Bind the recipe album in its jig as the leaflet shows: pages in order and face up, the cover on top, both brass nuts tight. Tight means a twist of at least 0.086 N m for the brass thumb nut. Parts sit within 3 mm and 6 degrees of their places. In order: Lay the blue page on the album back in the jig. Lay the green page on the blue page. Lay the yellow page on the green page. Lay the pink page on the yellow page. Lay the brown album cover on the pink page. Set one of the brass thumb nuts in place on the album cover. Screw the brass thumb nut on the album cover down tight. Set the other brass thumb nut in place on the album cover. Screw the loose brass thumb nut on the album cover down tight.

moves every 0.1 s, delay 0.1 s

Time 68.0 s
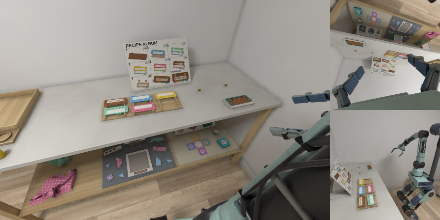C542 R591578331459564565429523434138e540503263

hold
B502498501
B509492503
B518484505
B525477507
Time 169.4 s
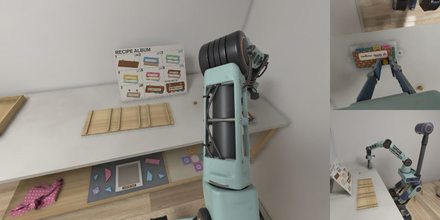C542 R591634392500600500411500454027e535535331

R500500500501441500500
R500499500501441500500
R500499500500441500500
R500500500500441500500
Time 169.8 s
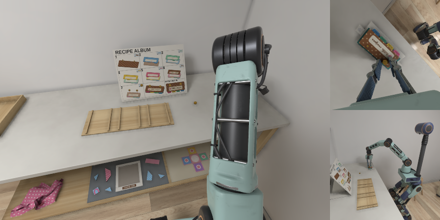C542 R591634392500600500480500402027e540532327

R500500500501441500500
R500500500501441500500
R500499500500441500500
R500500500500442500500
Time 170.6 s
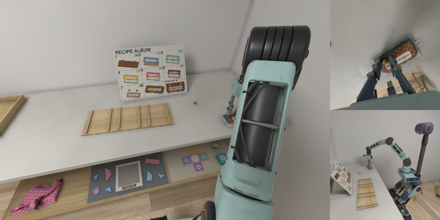C542 R591634392500600500600500501027e553529321

R500500500500441500500
R500501500500441500500
R500500500501441500500
R499500500501441500500
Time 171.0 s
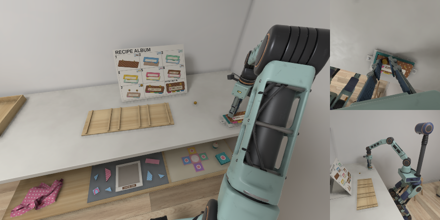C542 R591634392500600500562500579027e559528319

R500500500500441499500e509500495
R500500500500440499500
R500500500500440500500
R501499499500443500500
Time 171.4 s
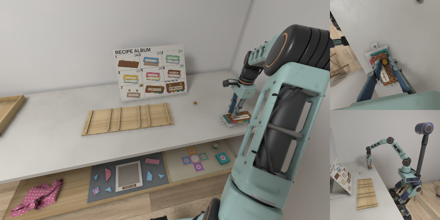C542 R591634392501600500477500597027e564529316

R500499500501453500500
R499500500500465500500
R500501500500481500500
hold
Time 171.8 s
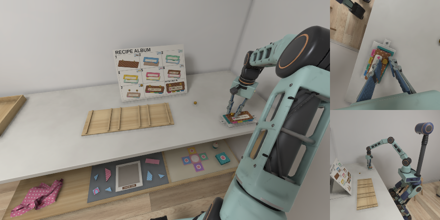C542 R591634392500600500419500559027e569529314

R500500500500499500500
hold
R500500500500500500485
hold
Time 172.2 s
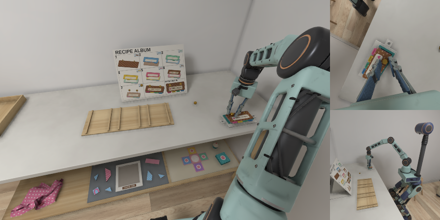C542 R591634392500600500416500554027e569530314

hold
hold
hold
hold
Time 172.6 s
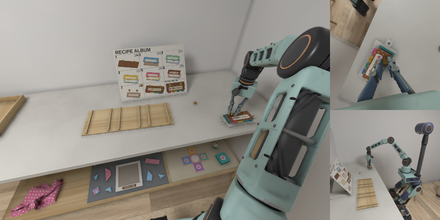C542 R591634392500600500416500554017e569529314

R500500500500503500492
R500500500500523500500
R500500500500545501500
R499500501500556501500
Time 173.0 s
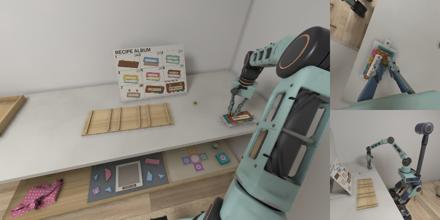C542 R591634392500600500419500559017e568529314

R499500501500559500500
R499501501499559500500
R499501500500558500500
R499501500500559500500
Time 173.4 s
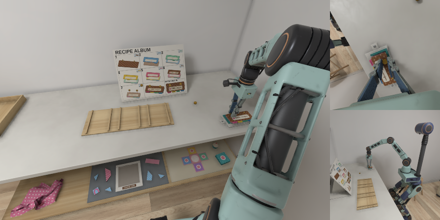C542 R591634392500600500500500600017e563528317

R499501501500559500500
R500501501499559500500
R500501501499558501500
R500501500500559501500
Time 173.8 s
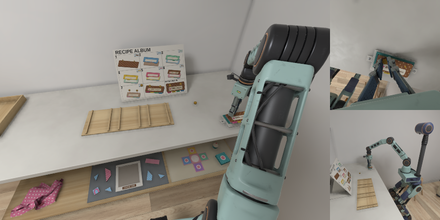C542 R591634392500600500571500571017e556528319

R500501500500559500500
R500501500499559500500
R500501500499558500500
R500501500500559500500e484504508
